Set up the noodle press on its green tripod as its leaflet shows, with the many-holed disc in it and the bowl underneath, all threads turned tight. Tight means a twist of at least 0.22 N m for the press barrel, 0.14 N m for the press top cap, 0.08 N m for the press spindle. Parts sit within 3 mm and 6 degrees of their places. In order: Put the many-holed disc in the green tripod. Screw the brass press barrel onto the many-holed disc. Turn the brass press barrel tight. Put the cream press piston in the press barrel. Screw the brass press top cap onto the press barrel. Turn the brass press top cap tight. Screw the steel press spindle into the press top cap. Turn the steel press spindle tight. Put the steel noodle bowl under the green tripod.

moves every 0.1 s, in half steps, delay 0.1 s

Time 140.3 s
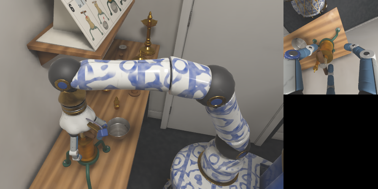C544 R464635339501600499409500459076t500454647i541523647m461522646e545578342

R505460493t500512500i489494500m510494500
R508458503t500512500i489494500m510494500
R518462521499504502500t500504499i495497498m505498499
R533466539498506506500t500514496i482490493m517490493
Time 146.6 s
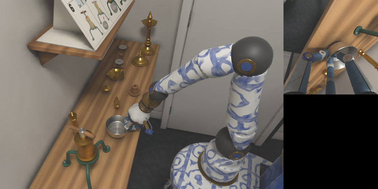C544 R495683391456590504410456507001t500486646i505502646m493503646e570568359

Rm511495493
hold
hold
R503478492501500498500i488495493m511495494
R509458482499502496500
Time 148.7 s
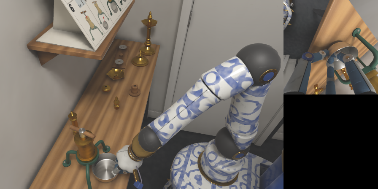C544 R488683343460591508410459517001t500487646i505502646m493503646e569568351

Ri488495493
hold
hold
R490500503499500497500
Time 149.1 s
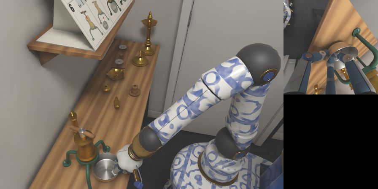C544 R488683343459591508411458517001t500487646i505502646m493503646e569568351

R479500505m511496493
R468502507499500497500
R462504510499500496500
R462504512499500496500e463510495
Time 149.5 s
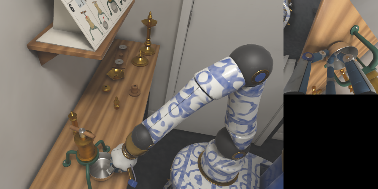C544 R483684344461592507410461517001t500487646i505502646m494503646e566569351

R462502512499500496500m511495494
R462502510
R467506509499500497500
R476510506
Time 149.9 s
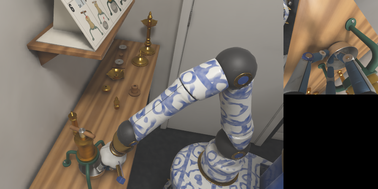C544 R475685347465593507408464517001t500487646i505502646m493503646e558571351

R487512502
R496508501
hold
hold
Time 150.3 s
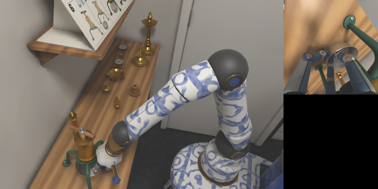C544 R472687347465593506408464517001t500487646i505502646m493503646e553573351

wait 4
R502498501
R503498499
hold
R501498498
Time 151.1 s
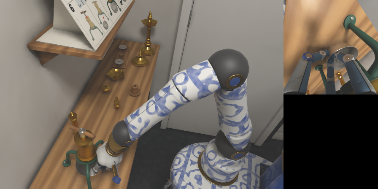C544 R473686347465593506408464517001t500487646i505502646m493503646e554573351

R501500498
Ri488496493
Rm511496494
hold
hold
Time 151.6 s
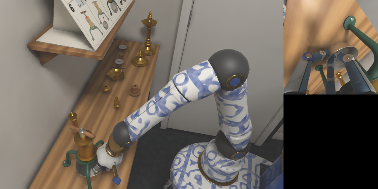C544 R473687347465593506408464517001t500487646i504502646m493503646e554573351

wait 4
R500500500501500498500t500504498i494498497m506498497
R500498500t500499500i499500500m501500500
R500496500499500502500i501500500m499500500
R500494500t500498500i501501500m499501500
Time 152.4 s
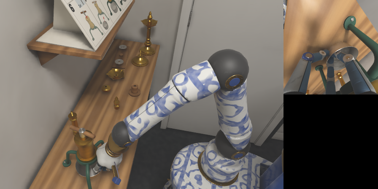C544 R473686347466594507408465517003t500486646i505503647m493504647e554572351

R502492501501500504500i502501499m498501499
R502488501502500507500t500498499i502501499m498501499
R504486499503500510500t500492500i511506500m491505500
R506484500503500510500t500490500i513508500m489507500
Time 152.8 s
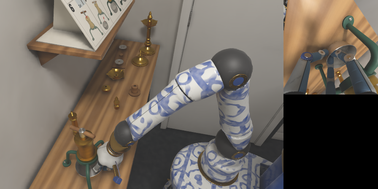C544 R473684347462592507410461517007t500484646i507504646m491505646e557571350

R511480498503500510500t500493501m491506501
R517478495502500511500t500499500
R527478495501500509500
R536478494501500504500
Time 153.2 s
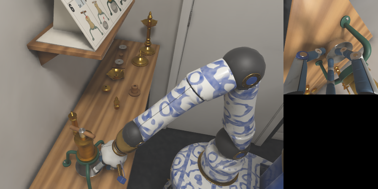C544 R476680346454589509413454516029t500476646i519511646m481511647e565569350

R546476491500500500500
R555474490499500496500
R559468489498500493500m499500500
R562460488498500489500
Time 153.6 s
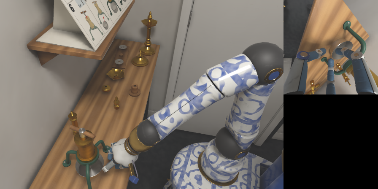C544 R485675345454588508413453516029t500477646i520511646m481511647e574567352

R562458488498500487500
R555458488498500487500
R543464492498500487500
R532472494498500489500
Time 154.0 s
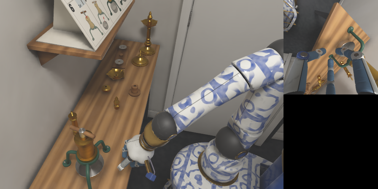C544 R499666342462592507409461517030t500477646i520511646m480511647e592566356

R514486497
R505496498
hold
hold
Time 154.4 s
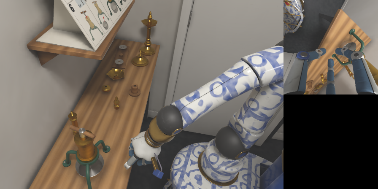C544 R502663341465594506408465517030t500477646i520511646m480511647e593567357

hold
hold
hold
hold
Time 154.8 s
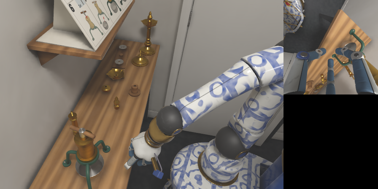C544 R502663341466594506408465517030t500477646i520511646m480511647e593567357

hold
hold
hold
hold
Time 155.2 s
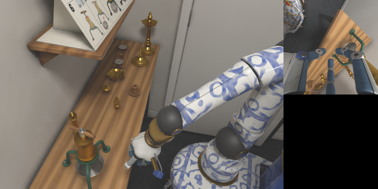C544 R502663341466594506408465517030t500477646i520511646m480511647e593567357

done
